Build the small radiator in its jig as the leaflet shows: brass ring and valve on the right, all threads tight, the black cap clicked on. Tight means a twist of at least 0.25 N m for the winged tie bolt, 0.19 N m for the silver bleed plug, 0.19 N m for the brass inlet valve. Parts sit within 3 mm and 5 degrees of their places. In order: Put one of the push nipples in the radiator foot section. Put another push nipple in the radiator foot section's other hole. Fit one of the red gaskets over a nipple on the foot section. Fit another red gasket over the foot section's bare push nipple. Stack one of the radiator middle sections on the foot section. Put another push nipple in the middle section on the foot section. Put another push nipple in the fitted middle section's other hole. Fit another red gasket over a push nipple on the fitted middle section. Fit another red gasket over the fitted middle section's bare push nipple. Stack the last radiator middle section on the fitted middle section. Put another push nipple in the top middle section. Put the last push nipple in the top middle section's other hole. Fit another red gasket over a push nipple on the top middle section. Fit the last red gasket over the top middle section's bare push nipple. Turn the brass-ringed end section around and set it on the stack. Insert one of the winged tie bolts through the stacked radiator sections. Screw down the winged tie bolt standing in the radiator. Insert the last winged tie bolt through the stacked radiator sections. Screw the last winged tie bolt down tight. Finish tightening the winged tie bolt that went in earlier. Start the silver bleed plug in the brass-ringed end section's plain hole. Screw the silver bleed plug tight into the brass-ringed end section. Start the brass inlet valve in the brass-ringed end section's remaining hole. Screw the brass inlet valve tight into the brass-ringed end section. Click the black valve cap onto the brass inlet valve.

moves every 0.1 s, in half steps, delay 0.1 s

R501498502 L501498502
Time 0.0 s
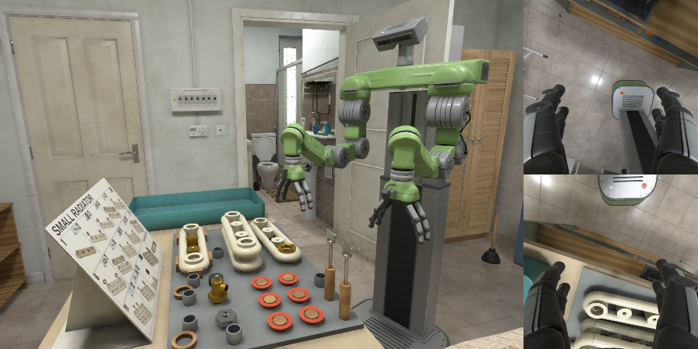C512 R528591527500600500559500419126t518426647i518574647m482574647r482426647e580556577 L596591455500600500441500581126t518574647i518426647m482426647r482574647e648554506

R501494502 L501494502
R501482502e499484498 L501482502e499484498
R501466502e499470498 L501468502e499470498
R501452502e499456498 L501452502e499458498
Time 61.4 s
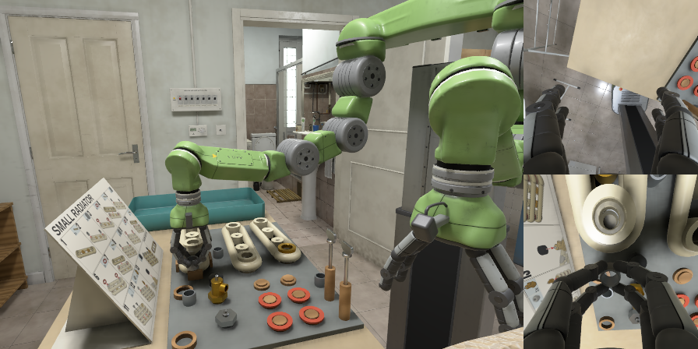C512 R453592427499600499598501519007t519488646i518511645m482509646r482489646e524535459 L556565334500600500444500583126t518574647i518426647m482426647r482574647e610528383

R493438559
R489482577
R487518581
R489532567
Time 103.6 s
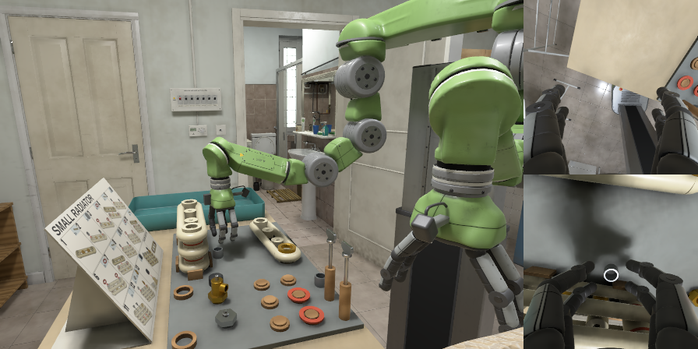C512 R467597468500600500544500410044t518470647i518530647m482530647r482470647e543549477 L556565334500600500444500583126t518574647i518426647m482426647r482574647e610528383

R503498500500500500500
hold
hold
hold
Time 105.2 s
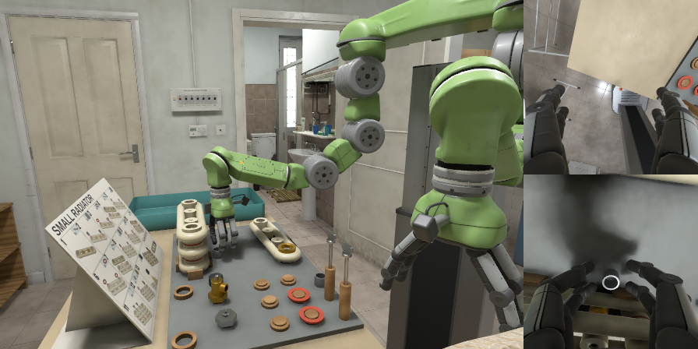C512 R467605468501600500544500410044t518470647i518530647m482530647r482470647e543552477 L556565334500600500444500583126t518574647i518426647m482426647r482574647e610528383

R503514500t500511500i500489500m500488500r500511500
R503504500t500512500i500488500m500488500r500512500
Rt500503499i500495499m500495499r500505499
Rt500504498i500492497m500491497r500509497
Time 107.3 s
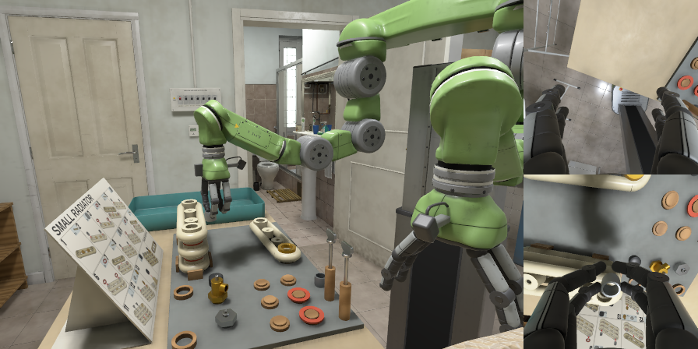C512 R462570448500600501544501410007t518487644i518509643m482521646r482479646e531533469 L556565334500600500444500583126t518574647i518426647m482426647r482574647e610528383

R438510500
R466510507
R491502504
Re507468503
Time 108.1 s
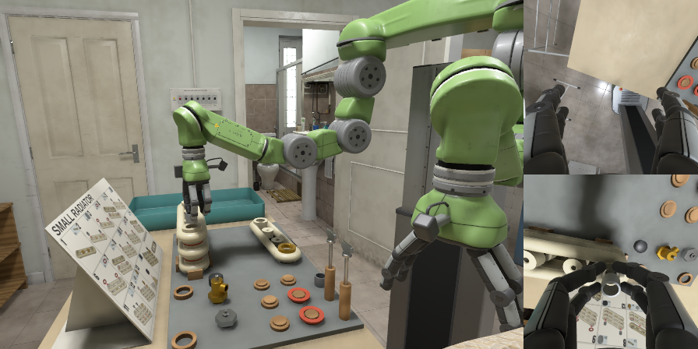C512 R453572448500600500544500410007t518487644i518509643m482521646r482479646e524533468 L556565334500600500444500583126t518574647i518426647m482426647r482574647e610528384

hold
hold
hold
hold
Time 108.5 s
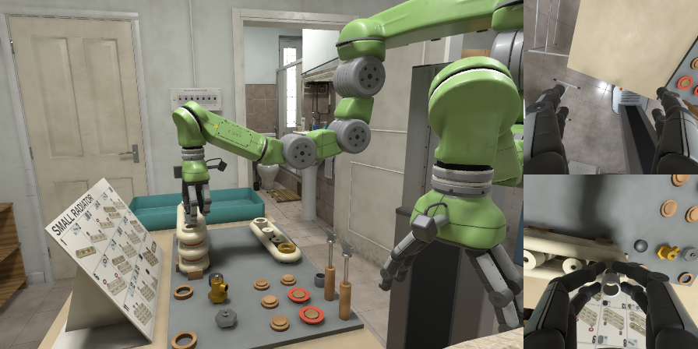C512 R453572448500600500544500410007t518487644i518509643m482521646r482479646e524533468 L556565334500600500444500583126t518574647i518426647m482426647r482574647e610528384

hold
R503498500
hold
hold
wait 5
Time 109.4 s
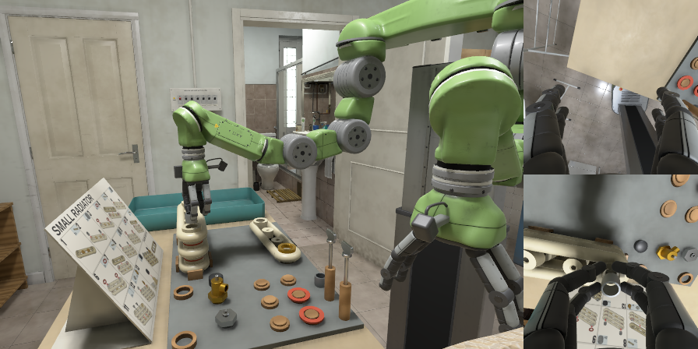C512 R453572448500600500544500410007t518487644i518509643m482521646r482479646e524533468 L556565334500600500444500583126t518574647i518426647m482426647r482574647e610528384

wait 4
R504510502
R503522500
R503524500e502510499
R502518499e502504499
R503510500e500502500
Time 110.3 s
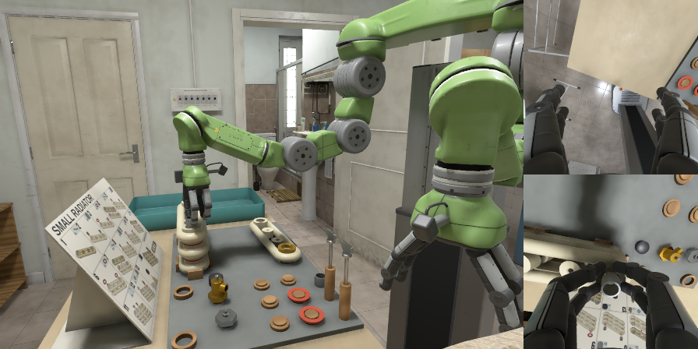C512 R453575448500600500544500410007t518487644i518509643m482521646r482479646e525535468 L556565334500600500444500583126t518574647i518426647m482426647r482574647e610528384

R504504502
hold
hold
hold
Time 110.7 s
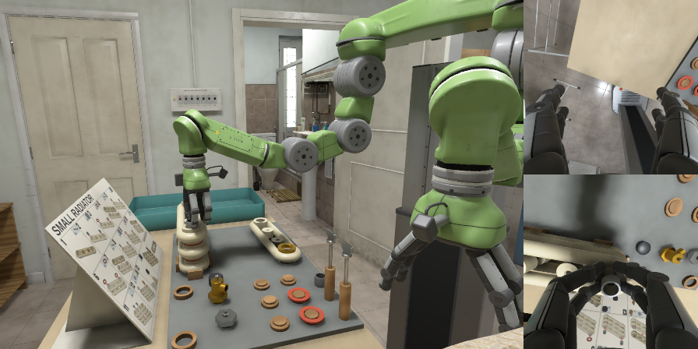C512 R453577448500600500544500410007t518487644i518509643m482521646r482479646e525536468 L556565334500600500444500583126t518574647i518426647m482426647r482574647e610528384

Rt500499500i500501500m500489496r500511496
R503500500t500494501i500508502m500496498r500505498
Rt500487503i500516504m500505500r500496500
Rt500485503i500519504m500509501r500492501
R501498502m500509501r500491501
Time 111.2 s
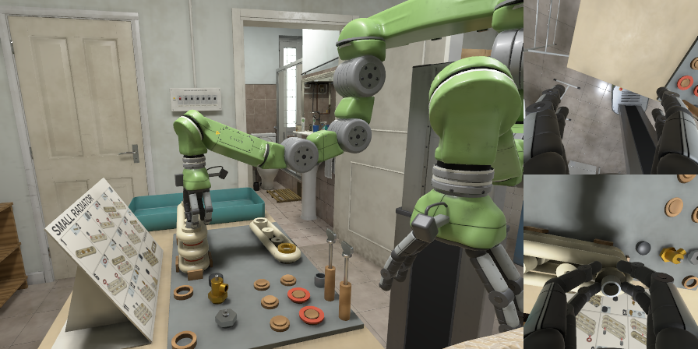C512 R453577448500600500544500410026t518477646i518520645m482524646r482477646e525536468 L556565334500600500444500583126t518574647i518426647m482426647r482574647e610528384

Rm500505500r500494500
Rm500502500
hold
hold
R503480500
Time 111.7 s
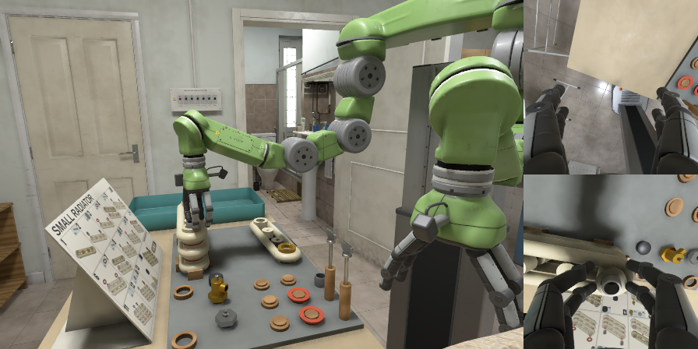C512 R453577448500600500544500410044t518470647i518530647m482530647r482470646e525536468 L556565334500600500444500583126t518574647i518426647m482426647r482574647e610528384

R503460500
R503448500
R503454500
R503470500
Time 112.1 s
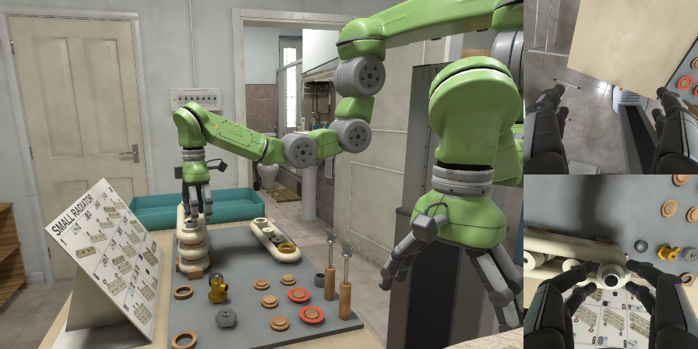C512 R453571448500600500544500410044t518470647i518530647m482530647r482470646e524532468 L556565334500600500444500583126t518574647i518426647m482426647r482574647e610528384

R503488500e497476500
Re497484500
Re499484498
hold
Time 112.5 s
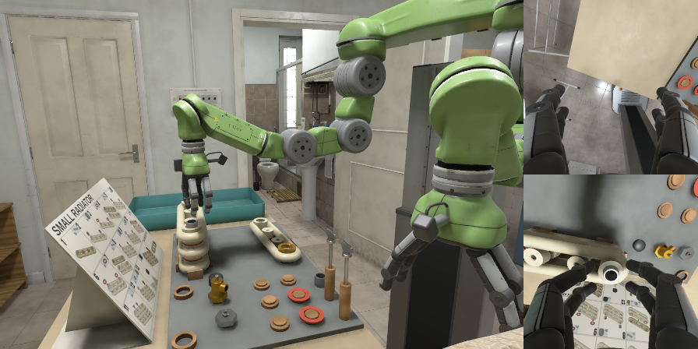C512 R453567448500600500544500410044t518470647i518530647m482530647r482470646e524530468 L556565334500600500444500583126t518574647i518426647m482426647r482574647e610528384

hold
Re499486498 B499499500
B493496502
B482489506
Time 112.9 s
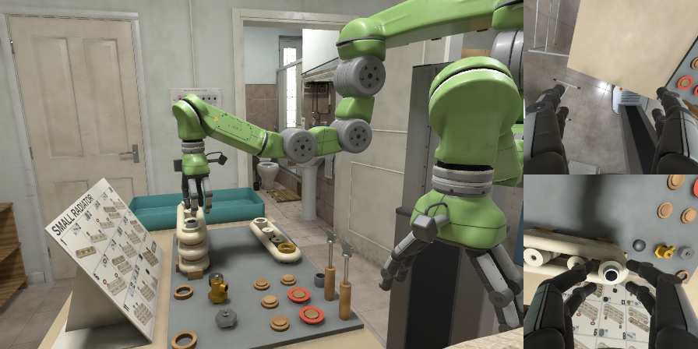C512 R453567448500600500544500410044t518470647i518530647m482530647r482470646e524529468 L556565334500600500444500583126t518574647i518426647m482426647r482574647e610528384

B470480510
B459473513
B452469515
B448467516
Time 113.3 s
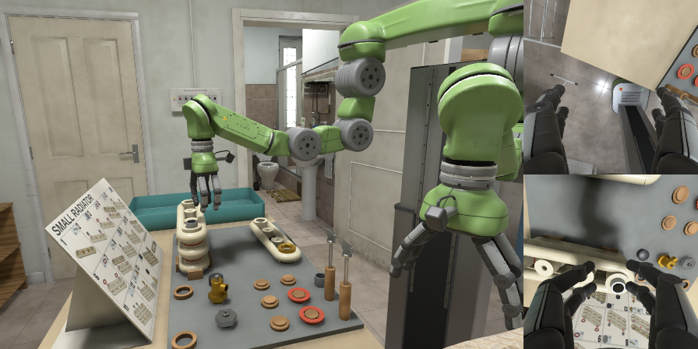C512 R460567457500600501547501412044t518470647i518530647m482530647r482470646e529529478 L566565346500600500441500581126t518574647i518426647m482426647r482574647e617528396

B449467515
B453469514
B462475512
B473482509
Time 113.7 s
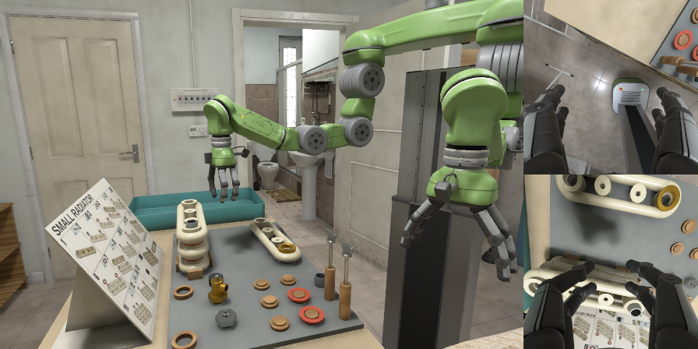C512 R470567477500600500551500414044t518470647i518530647m482530647r482470646e538529500 L581564371500600500437500578126t518574647i518426647m482426647r482574647e630528423

B486491505
R500500490
hold
hold
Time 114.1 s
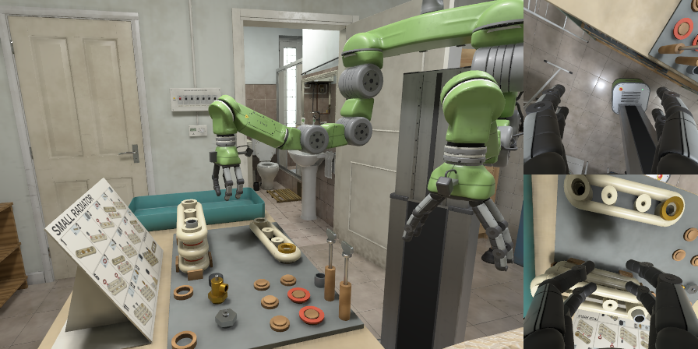C512 R471567479500600500552500414044t518470647i518530647m482530647r482470646e540529504 L583565374500600500437500578126t518574647i518426647m482426647r482574647e632528427

hold
hold
hold
hold
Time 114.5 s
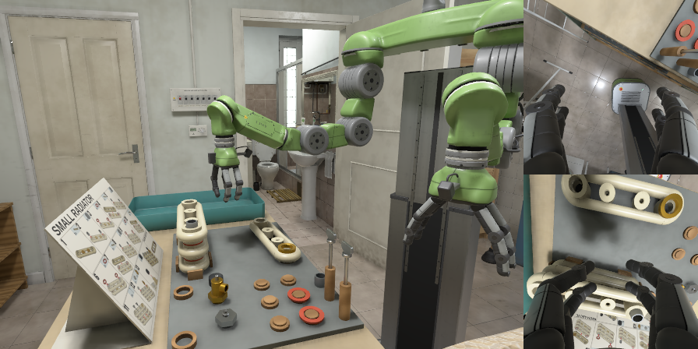C512 R471567478500600500552500414044t518470647i518530647m482530647r482470646e540529504 L583565373500600500437500577126t518574647i518426647m482426647r482574647e633528427

hold
hold
hold
R529504479
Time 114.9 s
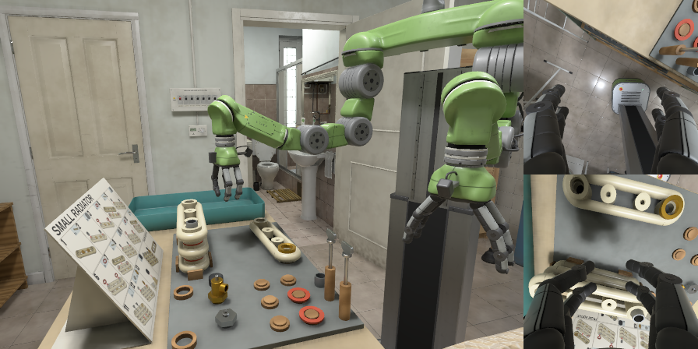C512 R471567478500600500552500414044t518470647i518530647m482530647r482470646e540529504 L583565373500600500437500578126t518574647i518426647m482426647r482574647e632528427

R561512459
R587524440500496500500
R599532429500490500500
R603540424500480500500
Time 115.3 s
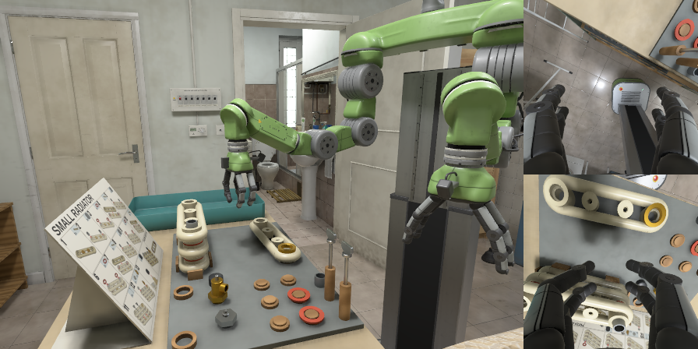C512 R486572466499600500554501416044t518470647i518530647m482530647r482470646e551535501 L583565374500600500437500577126t518574647i518426647m482426647r482574647e633528427

R602546422499472498500
R599550422500466497500
R599548425500464497500
R600548426499464498500
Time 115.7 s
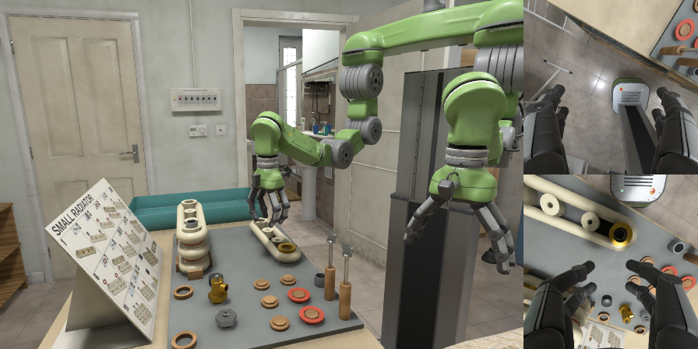C512 R504581452499600501569501428044t518470647i518530647m482530647r482470646e560541500 L583565373500600500437500578126t518574647i518426647m482426647r482574647e632528427

R600550426499466498500
R600550426499474498500
R596550429497482500500
R583544438497490500500
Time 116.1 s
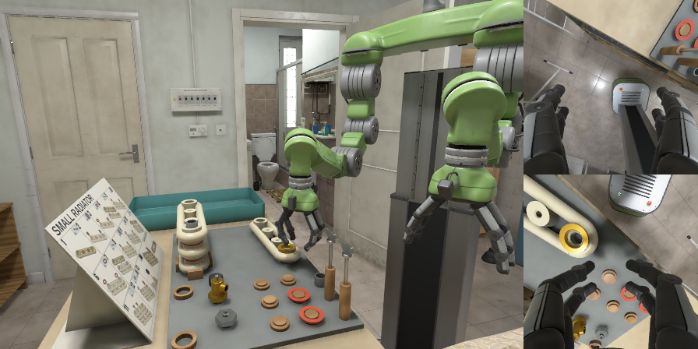C512 R525591437500600501583501444044t518470647i518530647m482530647r482470646e568547497 L583565373500600500437500578126t518574647i518426647m482426647r482574647e632528427

R566534451
R537518473
R513506491
hold
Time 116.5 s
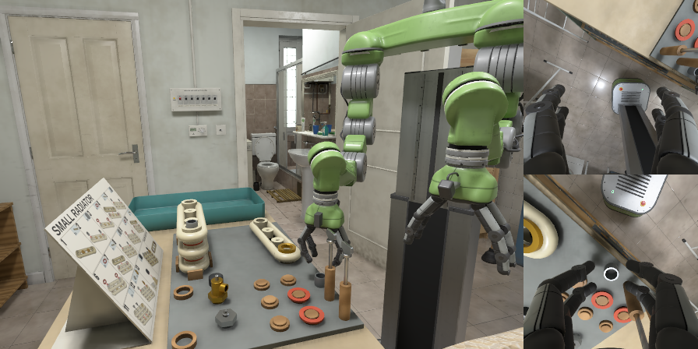C512 R537597428500600501585501447044t518470647i518530647m482530647r482470646e572551494 L583565373500600500437500578126t518574647i518426647m482426647r482574647e632528427

hold
hold
R500498503
R498498504
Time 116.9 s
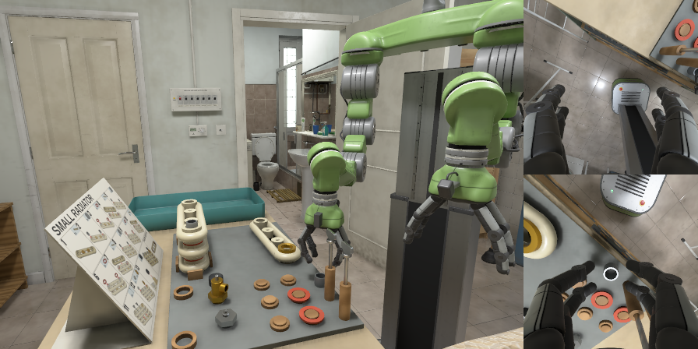C512 R536598428500600500585500447044t518470647i518530647m482530647r482470646e572551494 L583565373500600500437500578126t518574647i518426647m482426647r482574647e632528427

hold
hold
R500500503
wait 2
R503522500
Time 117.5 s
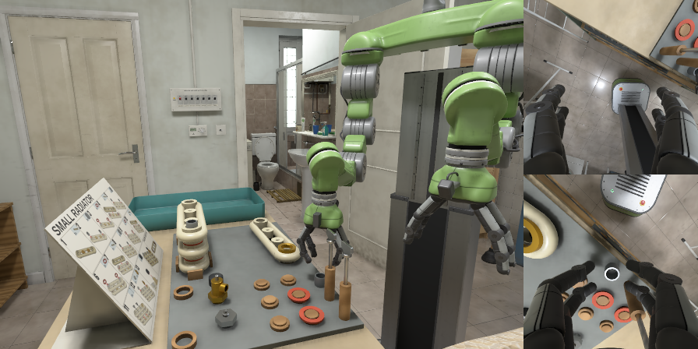C512 R536598428500600500585500447044t518470647i518530647m482530647r482470646e572551495 L583565373500600500437500578126t518574647i518426647m482426647r482574647e632528427

R504546502
R504550502
R502538503t500503500i500496500m500497500r500503500
R502522503t500509500i500491500m500491500r500508500
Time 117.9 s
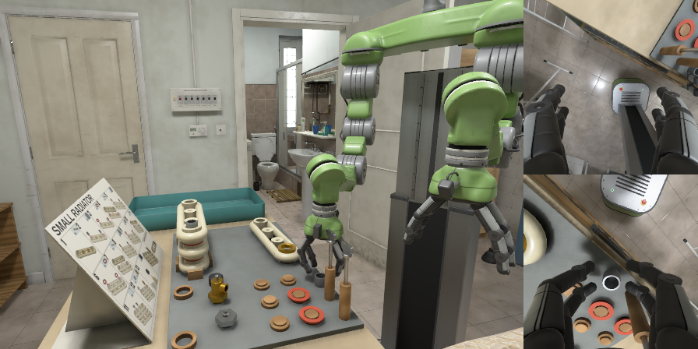C512 R536607428500600501585500447043t518471647i518529647m482530647r482470646e572554495 L583565373500600500437500578126t518574647i518426647m482426647r482574647e632528427

R502510503t500512500i500488500m500488500r500512500
Rt500502500i500497500m500498500r500502500
Rt500504498i500493498m500493498r500506498
Rt500506497i500489496m500489496r500511496
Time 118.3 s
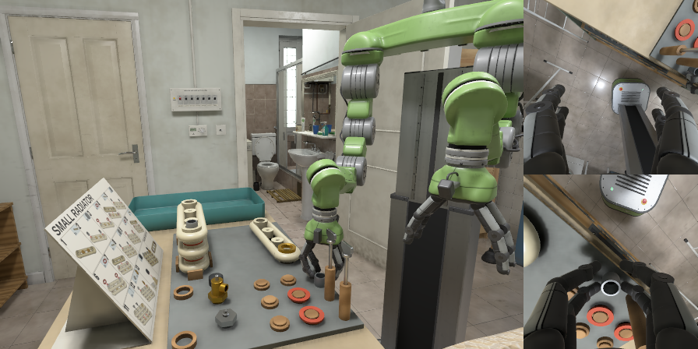C512 R536608428500600500585500447027t518479647i518521647m482523647r482476647e572555496 L583565373500600500437500578126t518574647i518426647m482426647r482574647e632528427

Rt500509497i500487495m500486495r500513496
hold
Ri500497498m500488496
Ri500499500
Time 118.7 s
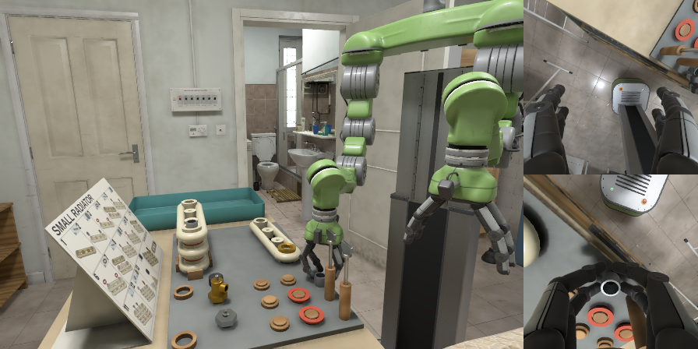C512 R536608428500600500585500447005t518487644i518508643m482521646r482478646e572555496 L583565373500600500437500578126t518574647i518426647m482426647r482574647e632528427

Ri500500501
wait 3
R493476507
R481452518
R453440541
R427444562
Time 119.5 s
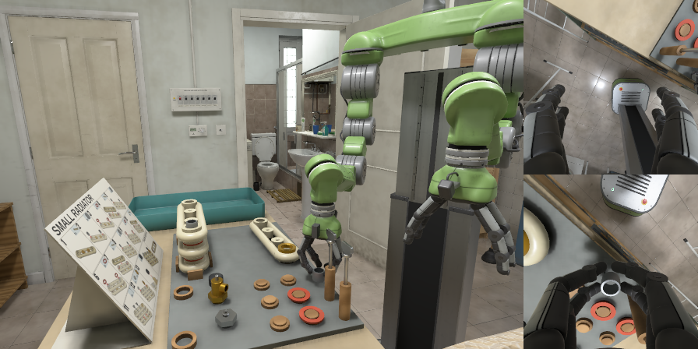C512 R534602430500600500585500447005t518488644i518508643m482521646r482478646e571553497 L583565373500600500437500578126t518574647i518426647m482426647r482574647e632528427

R410448574
R405452577
R402456580
R403458581
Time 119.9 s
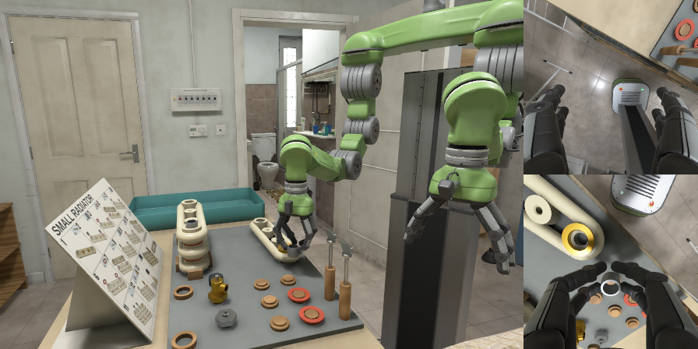C512 R518593443500600499585500447005t518488644i518508643m482521646r482478646e567550500 L583565373500600500437500578126t518574647i518426647m482426647r482574647e632528427

R403460581
R403462581
R402464580
R403464581
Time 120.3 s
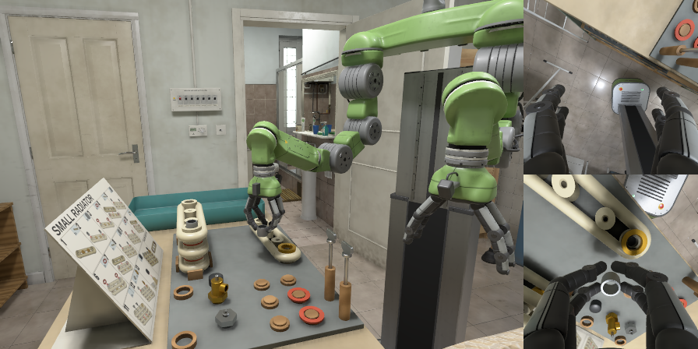C512 R497585459500600500585499447005t518488644i518508643m482521646r482478646e558544502 L583565373500600500437500577126t518574647i518426647m482426647r482574647e632528427

R403466581
R402466583
R402468580
R402470580
